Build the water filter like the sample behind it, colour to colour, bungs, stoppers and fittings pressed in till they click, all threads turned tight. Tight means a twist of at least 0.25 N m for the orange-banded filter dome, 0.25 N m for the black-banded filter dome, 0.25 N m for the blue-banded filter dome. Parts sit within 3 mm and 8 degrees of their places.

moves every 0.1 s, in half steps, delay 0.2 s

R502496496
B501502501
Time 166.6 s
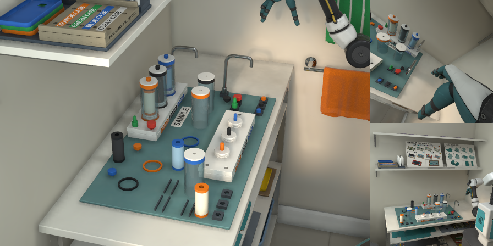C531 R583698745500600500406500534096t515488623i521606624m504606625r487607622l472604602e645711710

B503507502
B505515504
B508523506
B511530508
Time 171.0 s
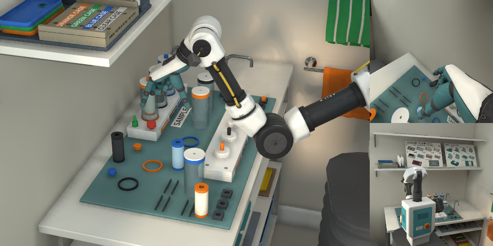C531 R489698599500600500401500511068t515490624i515602625m506544574r490540568l479539560e558711581

R515542546500504500500t500510497i500493493
R519558565500506500500t500508496
R521568575500508500500t500506494
R522572578501508503500t500503496i499500500
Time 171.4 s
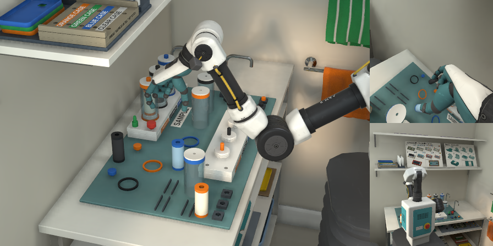C531 R491707608501600500401501513044t515506622i516585618m506544574r490540566l479539560e561718588

R522574578501506503500t500509501i500491499m500500499r500501499l500500499
R524574579502506501500t499501498i500500499m500499500r500501500l500501500
R523572580500506500500t499500497l500500501
R521572580500508500500t500497496i500505500m500500501l500500501
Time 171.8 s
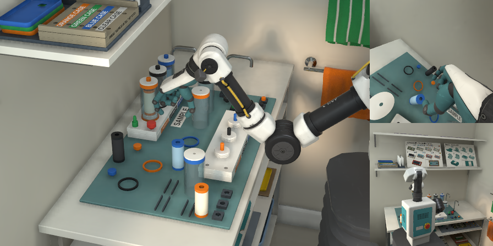C531 R496722625500600500402500518035t515512620i515580617m506544573r490540566l479539559e571730603

R521574580502508501500
R520572577501506503500
R521574580499506502500
R523574580500506500500
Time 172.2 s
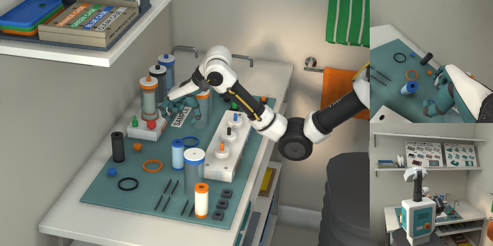C531 R499737641500600500403499523040t515509616i515585617m506544574r490541566l478539560e584737618

R523574580502508501500
R520572573502508501500
R516570558
R511562538
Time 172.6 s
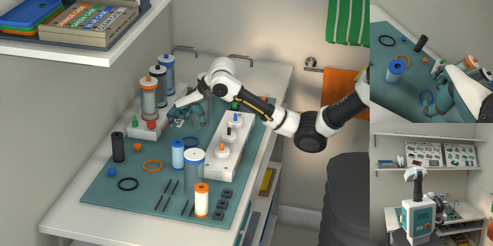C531 R504753657499600500404499527040t515509616i515585617m506544574r490541566l478539560e597738630

R507548518501502503500
R503528503
hold
hold
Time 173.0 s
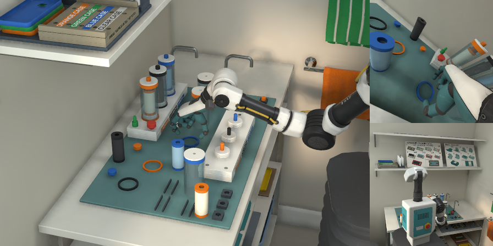C531 R505763662499600500404499529040t515509616i515585617m506544574r490541566l478539560e602739632

hold
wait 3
R503492497
hold
hold
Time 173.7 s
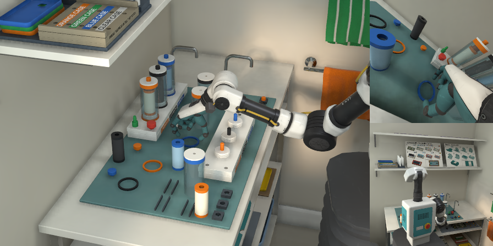C531 R505763662498600500404498529040t515509616i515585617m506544574r490541566l478539560e602740632

hold
R501500498
R500504500501500498500
R500512500
R500518500500498500500
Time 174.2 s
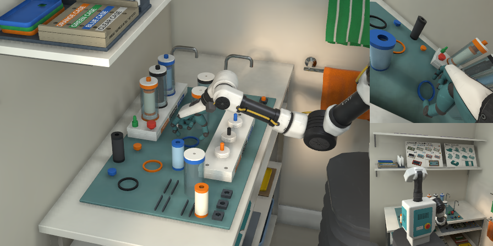C531 R505763662498600500404498529040t515509616i515585617m506544574r490541566l478539560e602739632

R502520501
R502514501500500500500
hold
hold
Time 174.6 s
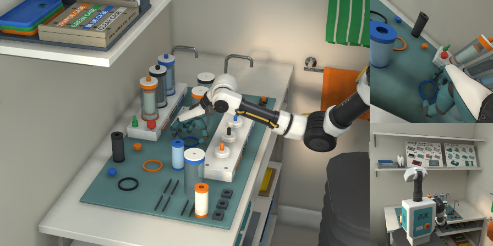C531 R505767663499600500404499528040t516509616i515585617m506544574r490541566l478539560e602740632

Rt500502497i500496494
Rt500505499i500495500l500500499
Rt501519497i502482497m500500497r500500498l501500498
R501502498t502532491i504472491r500500497l501500497
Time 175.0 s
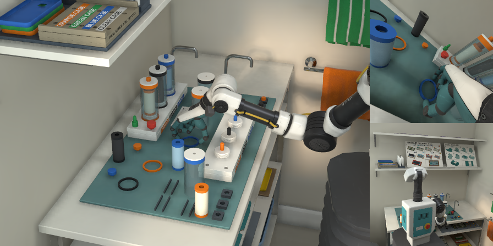C531 R505767663500600500404500528038t516510614i515582614m506544574r490541566l478539560e602740631

Rt503531490i505472488m500500497
Rt503528491i504475489m500500497r500500497l501500497
Rm500500497r500500497
R502494496m500500497l501500498
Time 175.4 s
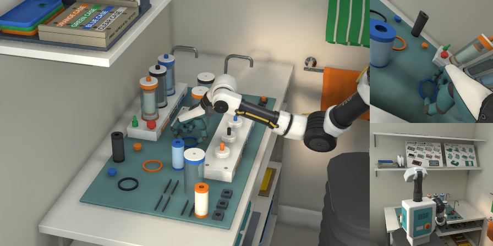C531 R505767663499600501404499529031t515515614i516577615m506544571r490540564l479539557e602740631

R503476497t503527492i504476490m500500497r500500497l500500498
R506446496500502500500t503526492i504477490m500500497l500500498
R512418492500506500500t503525493i503478491m500500497r500501497l500500498
R533406486500516500500t503524493m500500497r500501497l500501498
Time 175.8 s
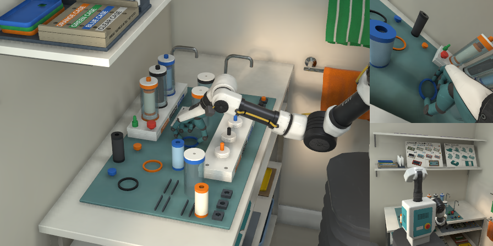C531 R505765663499600500404499529031t515514614i517577615m507544568r490540560l479539554e602739633

R554404482500528500500t503523494i502479492m500500497
R571414484500538500500m500501498r500501498
R579424489498546499500t503522494i502480492m500501498l500501499
R584442503497552501500r500501499
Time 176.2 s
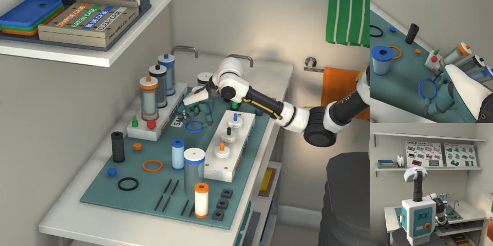C531 R511750661499600500408499538031t515515613i516577615m507544564r490541558l479540552e603738636

R586462519497556501500i502481493r499501499l500501499
R584480538498560499500t502521495
R580494551498560499500r500501499
R568508559500552500500
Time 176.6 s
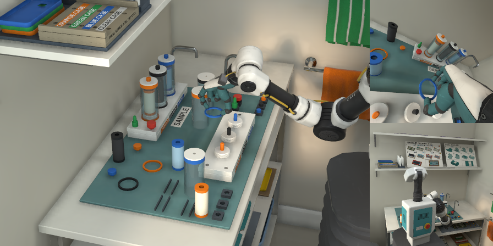C531 R529738662498600500429499571032t515515613i515577615m507545562r490542556l478541551e615735645

R552522556500542500500
R530544540500528500500
R515562520t502520495i503482494
R503556503500504500500
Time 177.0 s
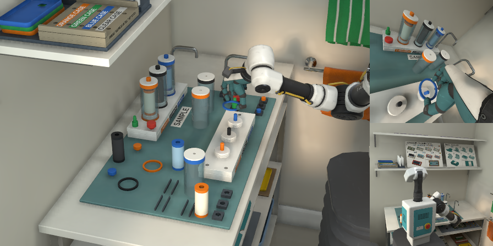C531 R541741674497600500456499590032t515515613i515577615m507545562r490543556l478542551e628726655

R501538498
R499518497
hold
hold
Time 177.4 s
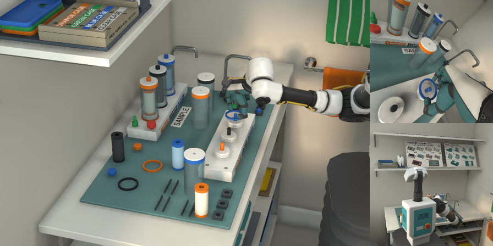C531 R542751675497600500460499592032t515515613i515577615m507545562r490543556l478542551e630730652

hold
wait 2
R499498497
hold
hold
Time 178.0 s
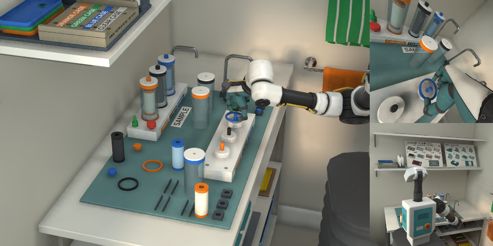C531 R542752675497600500460499591032t515515613i515577615m507545562r490543556l478542551e630731651

R499496497
hold
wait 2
R503498497
R505500498
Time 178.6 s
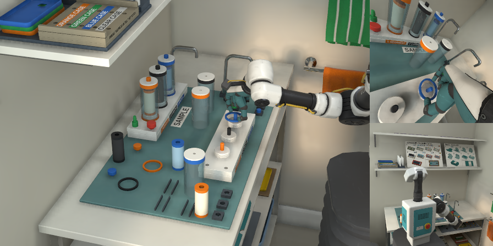C531 R542752675497600500460499591032t515515613i515577615m507545562r490543556l478542551e629731651

R505504498502500501500
R503506497
R502508496
R501508498
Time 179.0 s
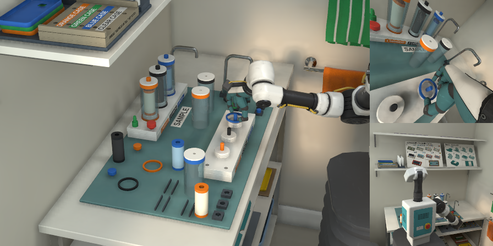C531 R542753675497600500460498591032t515515613i515577615m507545562r490543556l478542551e631731651

R501510498
R501508498
R499508497
R499508497
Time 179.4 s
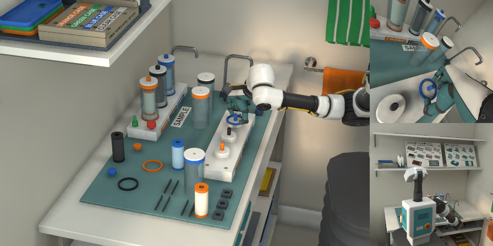C531 R543755675497600500460498591032t515515613i515577615m507545562r490543556l478542551e632732650

R499508497
R501508498
R501506498
R501504498
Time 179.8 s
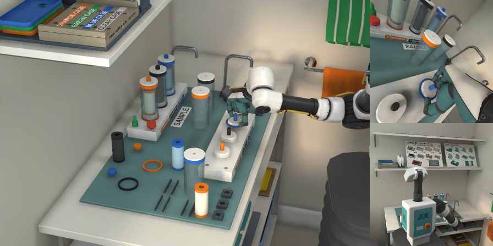C531 R543757675497600500460498592032t515515613i515577615m507545562r490543556l478542551e632733649

hold
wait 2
Rt500510498i501491497
Rt500499500i500499500
Rt500498503i500502503
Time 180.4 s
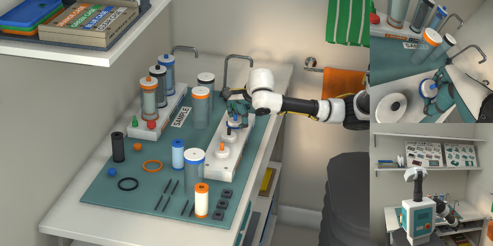C531 R543758675497600500460498592032t515515613i515577615m507545562r490543556l478542551e632734648

hold
Ri500502503
hold
R499492497
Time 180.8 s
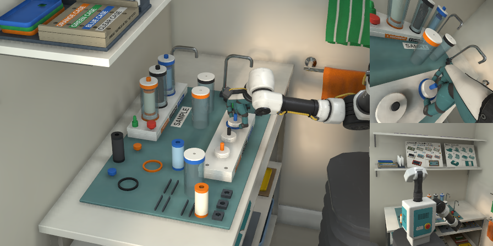C531 R543758675497600501460498591035t515512616i515579618m507545562r490543556l478542551e632733648

R499478497
R488458488500496500500
R472438474500490500500t500498500i500502499m500499504r500499504l500499503
R450432456500482500500t500497500i500503499m500498507
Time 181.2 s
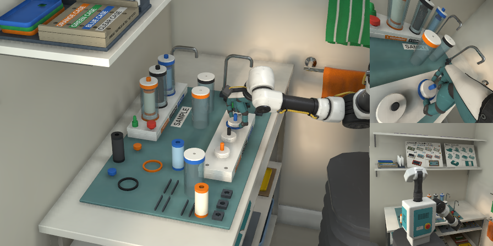C531 R542754675497600500459498591035t515513616i515579618m507545562r490543556l478542551e631732650

R431436438501476498500i500504499m500499509r500498507l501498506
R416452427501470498500t500498500i500503500m500499507
R412470423501468498500i500502500m500500505r500500504l500500503
R409482420500466500500t500499500r500500502l500500502
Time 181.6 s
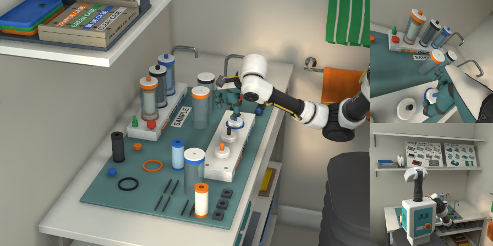C531 R529743664498600500446499584038t515510616i515583617m507543571r490541562l479539556e610740636

R411486421502466501500i500501500r500500502l500500502
R411488421502466501500
R411488421502466501500r500500502
R409488420500466500500
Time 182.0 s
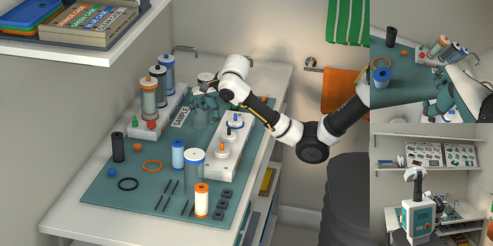C531 R511740649498600500428499569040t515509616i515584617m507543574r490541565l478539559e590741616

R409488420500466500500
R411494421500466500500r500499500
R411502421502466501500
R416518423502468501500
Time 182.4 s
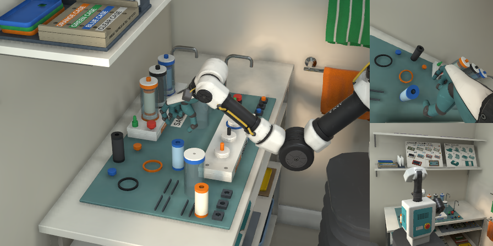C531 R492739633499600500413499550040t515509616i515584617m507543574r490541566l478539559e576735601

R422542430500472500500
R425560433499472502500
R427570437499474502500
R433572439501474503500
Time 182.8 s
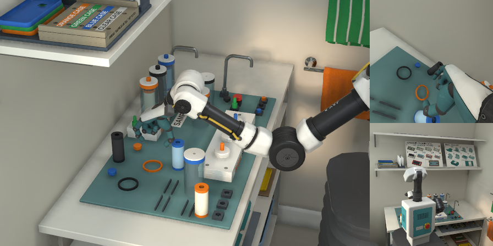C531 R475746619500600500405500530040t515509616i515584617m507543574r490540566l478539559e569729593

R439572444502476501500
R452560455499482502500
R466544469499488502500
R482524486499494502500l500500501
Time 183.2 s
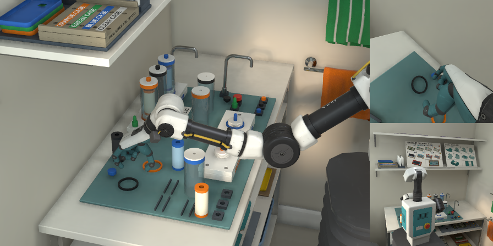C531 R463760608500600500401500514040t515509616i515584617m507543574r490540566l478539559e564723589

R494508493
hold
hold
hold
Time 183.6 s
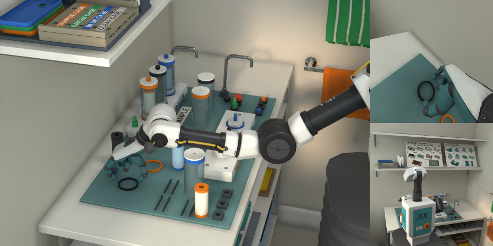C531 R460764606499600500401499511040t515509616i515584617m507543574r490540566l478539560e563721589

hold
hold
R504498502
hold
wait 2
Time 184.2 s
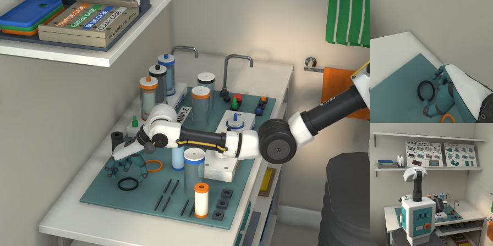C531 R460764606499600500401499512040t515509616i515584617m507543574r490540566l478539560e563721589

R503502497
R504506495502498501500
R504512495
R504512495
R503508497
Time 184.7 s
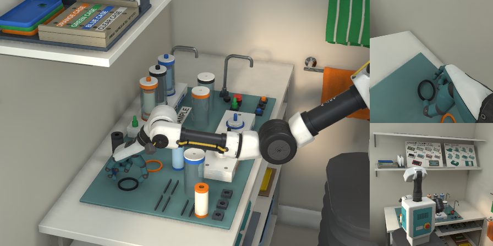C531 R461765606499600500401499511040t515509616i515584617m507543574r490540566l478539560e563722589

hold
hold
Rt500504495i500497496
Rt501512499i501488499m500500499r500501499l501500499
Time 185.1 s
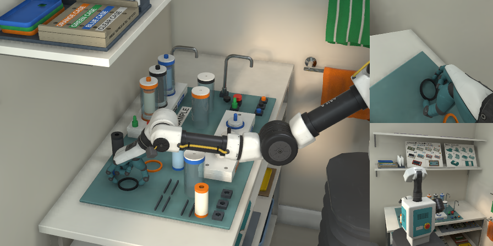C531 R461767606499600501401499511040t515509616i515584617m507543574r490540566l478539560e564722589

Rt502528494i503473492m500500497r500500497l501500497
Rt503532490i505469487
Rt502526491i504475489m500500497r500500497
Rt503530489i505471487m500500497r500500497l500500498
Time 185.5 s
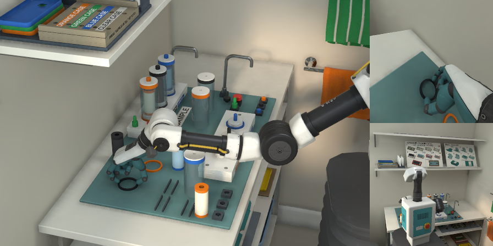C531 R461767606499600501401499511030t515516615i515578616m507543571r491540564l479539558e564722589

R503492499m500500497l500500498
R503478499t503529490i505472487m500500497r500500497l501500498
R508452501t504528491i505472488m500500497r500500497l501501498
R518426508499502502500
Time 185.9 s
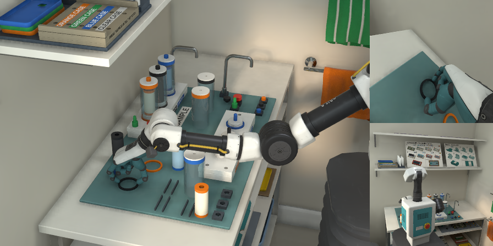C531 R461766606499600500401499511030t514515614i515578615m507543568r491540561l479540555e564722589

R538414519500506500500t504528491i505474489m500500497r499501498l500500498
R557414534500508500500t504527492i505475490r499501498l500500498
R573418543500510500500
R579418549500510500500t503526492i503476490m500501499r500501499l500501498
